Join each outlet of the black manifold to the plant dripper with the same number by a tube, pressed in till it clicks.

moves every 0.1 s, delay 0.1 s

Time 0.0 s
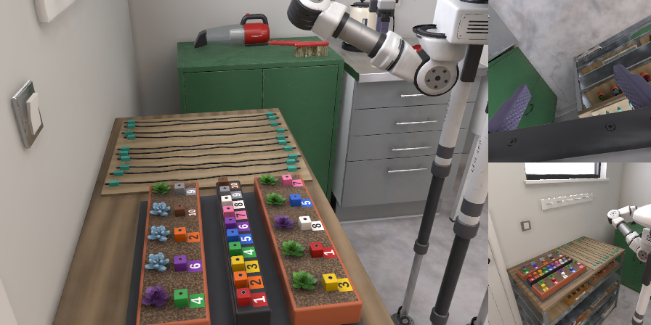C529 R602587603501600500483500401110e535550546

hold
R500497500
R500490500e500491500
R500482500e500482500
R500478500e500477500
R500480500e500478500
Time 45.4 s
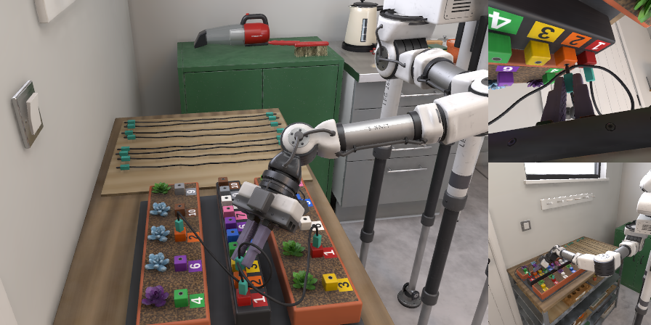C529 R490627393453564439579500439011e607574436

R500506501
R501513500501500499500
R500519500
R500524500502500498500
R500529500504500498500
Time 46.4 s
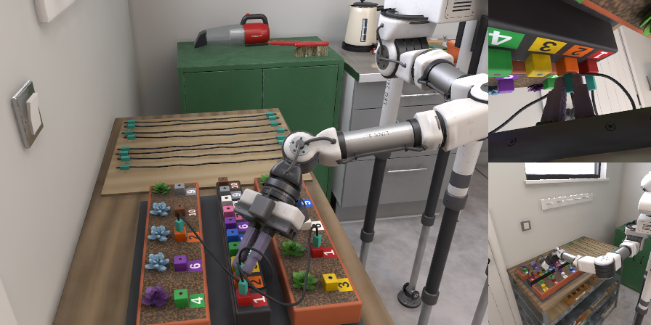C529 R490630393452563439579501439011e607577436

R500499501501500498500
R500497501501500499500
hold
hold
R500497501500500500513
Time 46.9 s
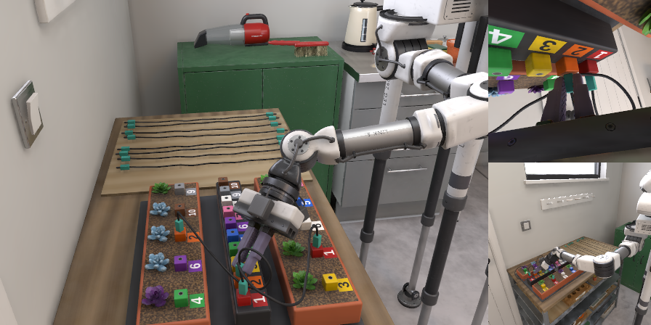C529 R490630393453564439579500439011e607575436

hold
hold
hold
hold
hold
R502499502
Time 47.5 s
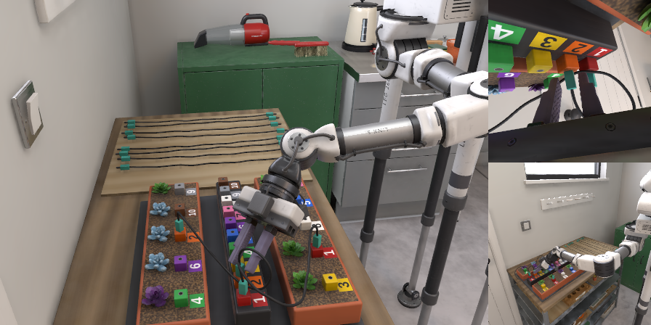C529 R490629393453564439579500439024e607575436

R504494505
R507485509501500499500e508491502
R509476513502501497500e509481503
R510467517504503493500e506468504
R509458519506504489500e500458505
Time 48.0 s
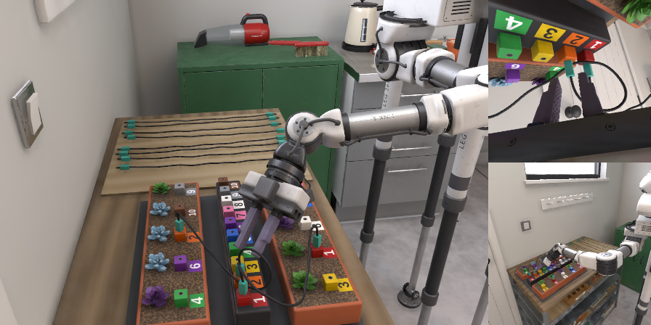C529 R494622397454567441578499438024e610571437

R507459527509505486500
R506464536510506484500
R506473545510506483500
R507482552510506483500e485476505
R507490556510506483500e483495499
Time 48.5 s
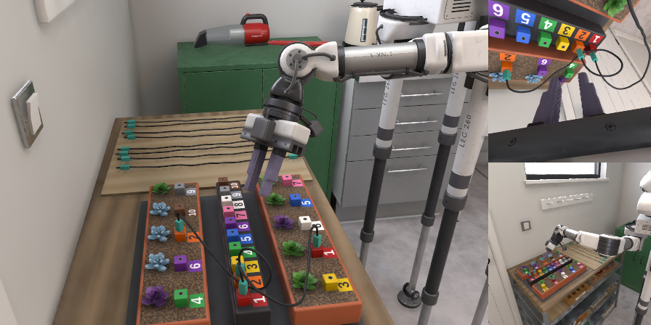C529 R498603415470585456570488430024e607550441

R507495558510506483500e480498498
R508498559511506483500
R508499559511506483500
R509500559510506483500
R508502559510506483500
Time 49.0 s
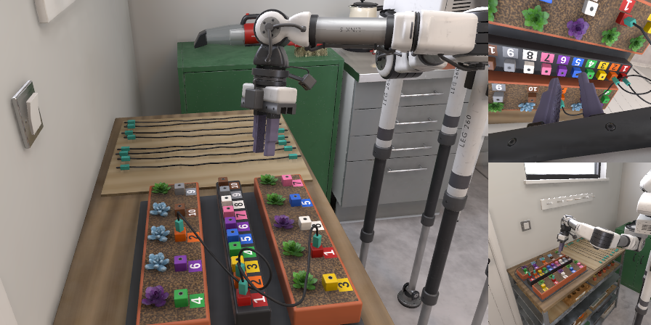C529 R503601448496597476555482419024e594544442

R508502560510506483500
R508503559510506483500
R509504559510506483500
R509506559510506484500
R509508558510506484500
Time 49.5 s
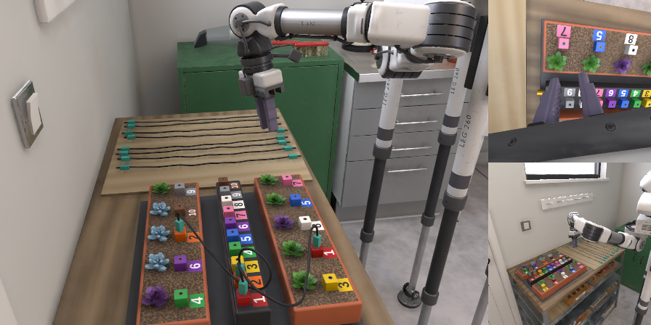C529 R509602479524597491540482410024e576542444

R509511557510506483500
R508515555511506483500e457510510
R508519553510505483500e458510512
R508524549510505484500e458517513
R507531545510506484500e458528512
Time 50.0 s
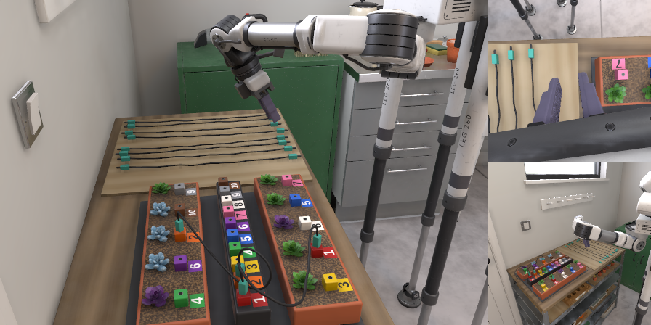C529 R513609505549587502527487404024e558546448

R507536540510506484500e461536511
R508540535510506484500e464541512
R509541529509505486500
R510540522507504488500
R509533513505503492500
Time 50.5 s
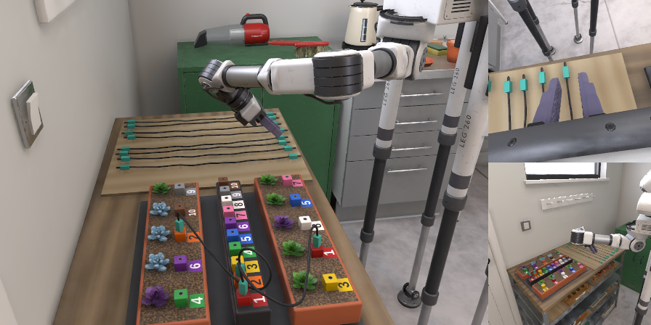C529 R519631525574567509513498401024e536569456

R506522506
R504512502501500499500
hold
hold
hold
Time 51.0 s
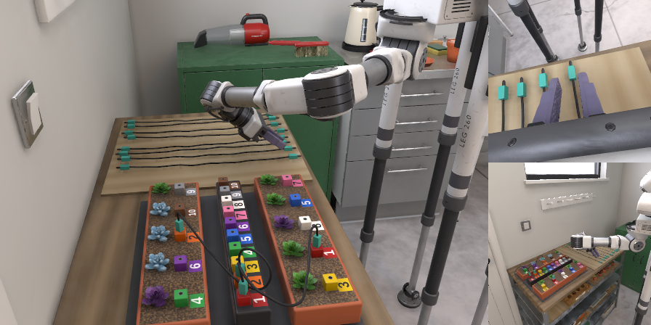C529 R521637526576564509512500401024e535575456

hold
R504505500500501501500
R510511501
R515517501500501500500
R517520501e504508497
R514517501500501500500
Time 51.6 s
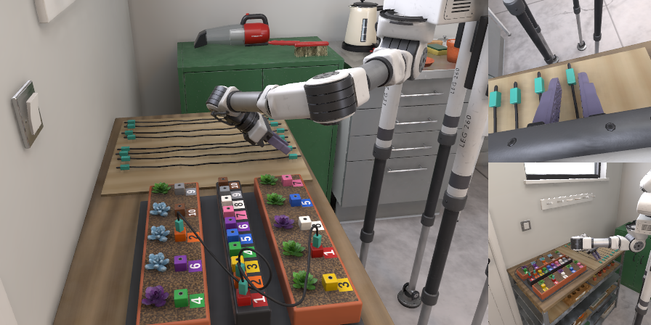C529 R526644527576564508511500401024e536578455

R509511501
R504505501
hold
hold
R500500500500500500476
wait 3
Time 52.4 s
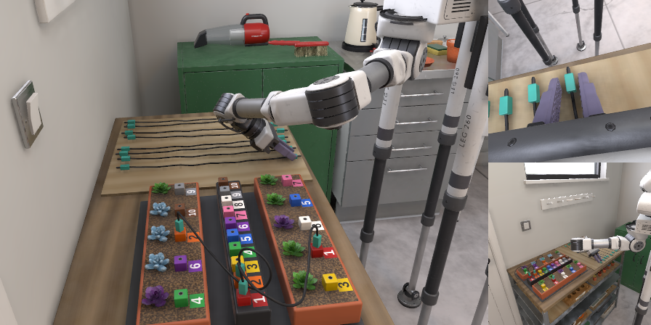C529 R529647527576564508510500401024e537579455

hold
hold
hold
hold
R499493499499499502500
R498484497497498504500
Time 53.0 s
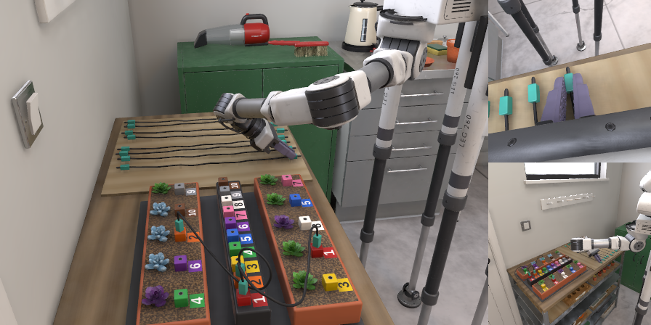C529 R528646527575565508511500401011e537578454

R497472493495497508500
R495462488494496511500
R493456481494494513500
R492455476493494513500e531455489
R491456471493494513500e535456491
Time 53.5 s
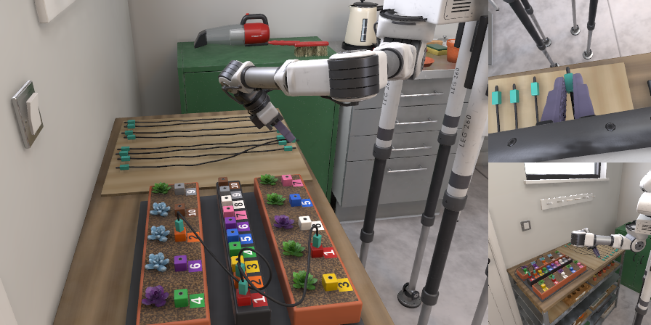C529 R525626519560580506520493402011e548559449

R490458468492494513500e537460493
R489463463492494513500e539467493
R488468458492494514500
R486474454492494514500
R485479451492494514500
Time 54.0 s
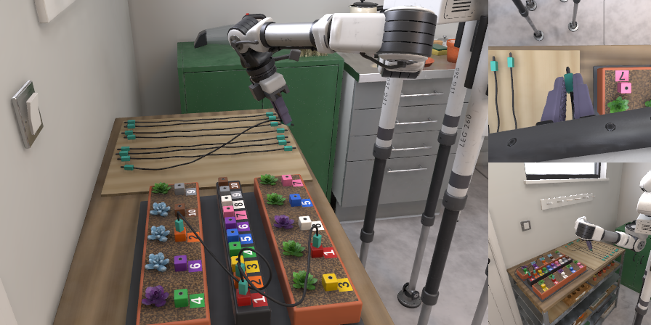C529 R519609501540592501532487406011e565545446

R485484448492495513500
R485488447492495514500e533492498
R484491446492494514500
R484493445492494514500
R484496445492494514500e524518491
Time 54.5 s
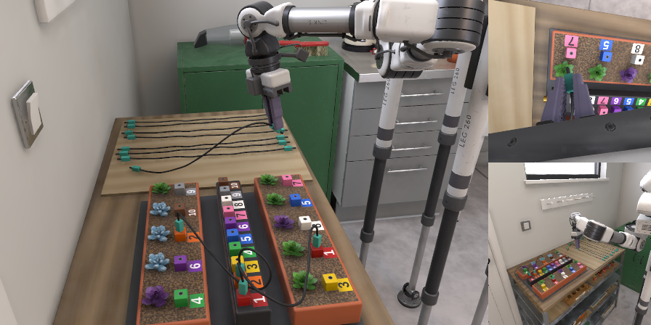C529 R510602471514598490547484413011e586540443

R484498445492494514500e521523490
R484500444492494514500
R483500444491494515500
R484501445491494515500
R484503445492494514500
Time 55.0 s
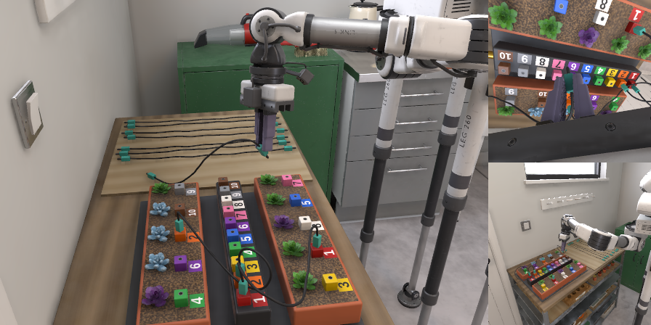C529 R502601444492597477559486420011e594547440

R484505445492494514500
R484506445492494515500
R484511447492495515500
R485517450492495514500
R487527459492494514500
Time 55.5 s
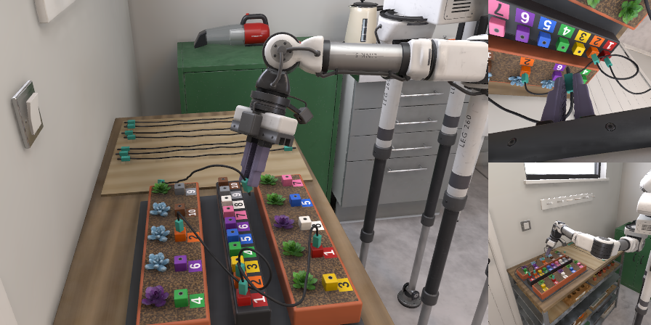C529 R493606413470587461571493430011e601557438

R490535468492494514500
R493539480494496511500e507533496
R495537489496497508500
R497528496498499505500
R499516500499500502500
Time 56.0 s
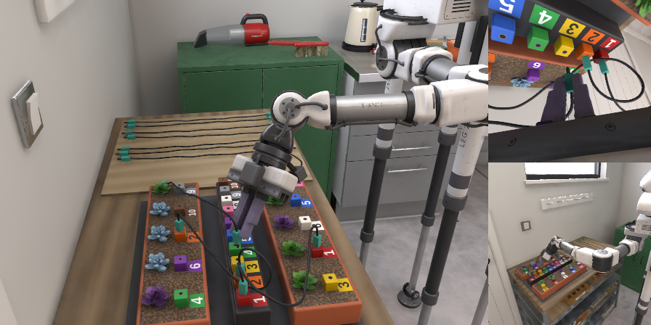C529 R489622403459577451576499435011e604569436

R500507501
hold
hold
hold
R500502500
R499505500
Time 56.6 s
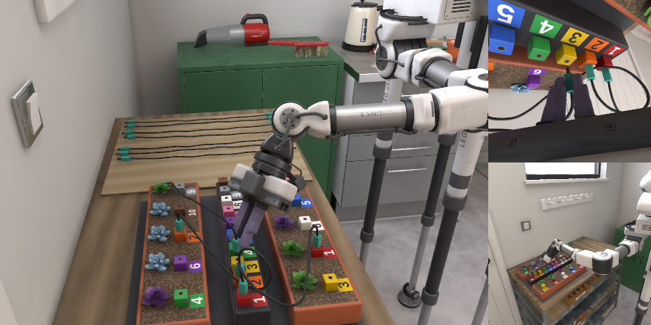C529 R489625403458577451576500435011e604572436

R499508500
R500511500
R500515500
R500520500502500499500
R499524500503500498500
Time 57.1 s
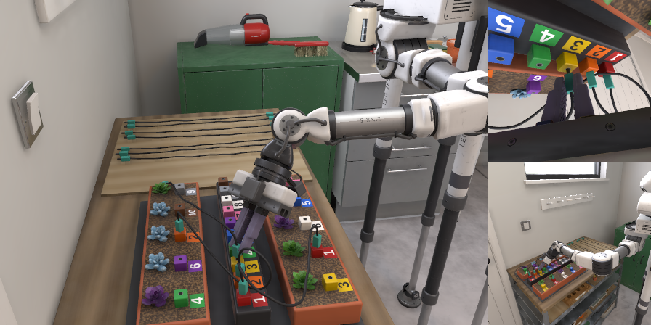C529 R489628403458576450576500435011e604574436

R499529499
R499529499504500497500
hold
R499521500504500497500
R499514500503500497500
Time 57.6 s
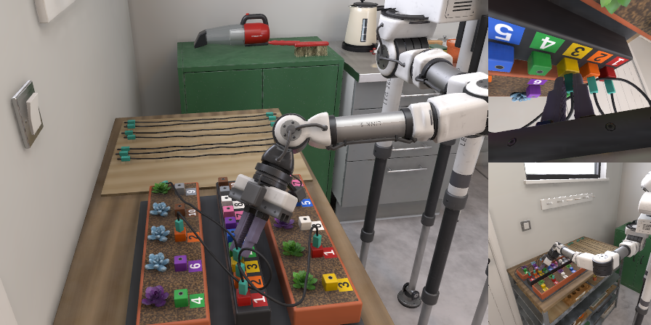C529 R489630403457576450576500435011e604576436

R499506500502500498500
R499499500501500499500
R499498500e499500500
hold
hold
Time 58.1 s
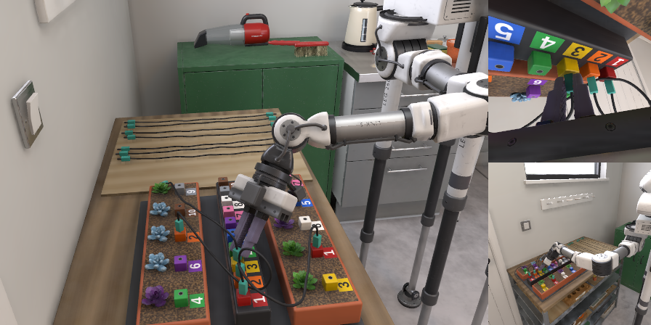C529 R489630403458576451576500435011e604575436

hold
R499498500500500500513
hold
hold
hold
hold
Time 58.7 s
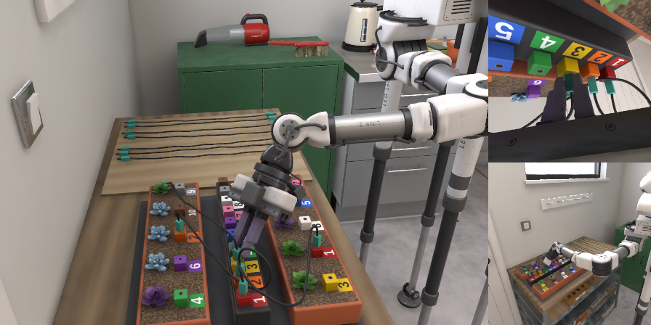C529 R489629403458577451576500435024e604575436

hold
R501499501
R503496503
R505492506
R508483509500498500500
R509474512502495501500
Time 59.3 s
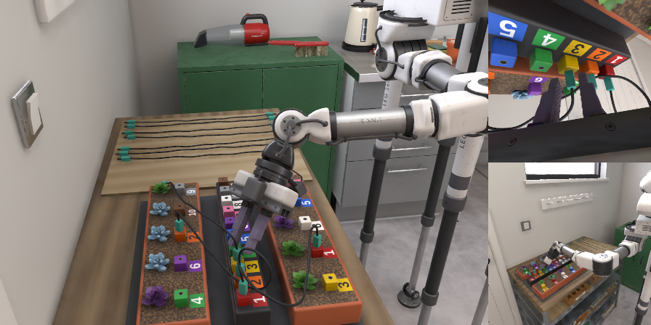C529 R490628404458577451576500436024e605574436

R507466513504491501500
R503461514505487501500
R495462518506484501500
R488466523507483502500e472483499
R482474529507483502500e465487499
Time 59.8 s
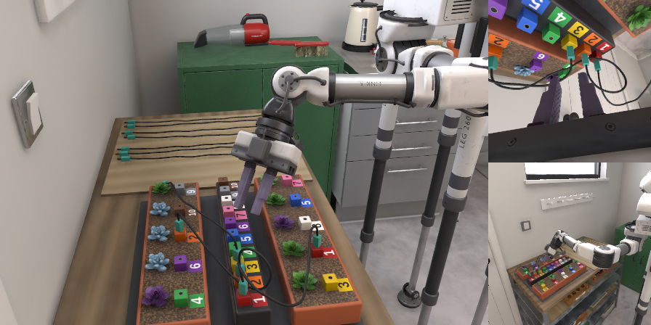C529 R493610411466579449587505451024e603563437

R478482533507482502500
R475489536507482502500
R474493538507482502500
R474497539507483502500
R474498540507483502500
